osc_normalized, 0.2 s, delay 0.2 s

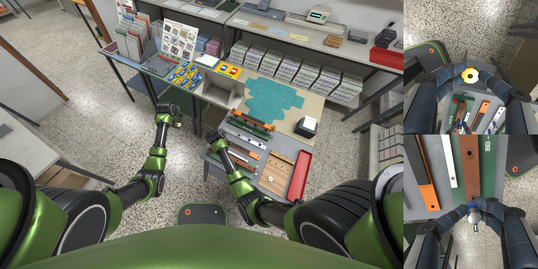R 515 -98 105, -1 0 -100, -86 51 1, 8, tips 0 -12 145, 12 13 146, -12 12 147. L 627 154 183, 0 0 -100, 93 -36 0, 18, tips 0 20 145, 12 -15 147, -12 -17 146. Base. Camera 101 1 962, 50 0 -87, 1 -100 0

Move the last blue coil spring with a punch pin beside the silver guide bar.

[0.201, -0.130, -0.057, 0.000, 0.000, 0.000, 1.00, 0.000, 0.000, 0.000, 0.000, 0.000, 0.000, 0.000, 0.000, 0.000, 0.000, 0.000, 0.000, 0.000, 0.000, 0.000, 0.95, 0.000, 0.000, 0.000, 0.000, 0.000, 0.000, 0.000, 0.000, 0.000, 0.000, 0.000, 0.000]
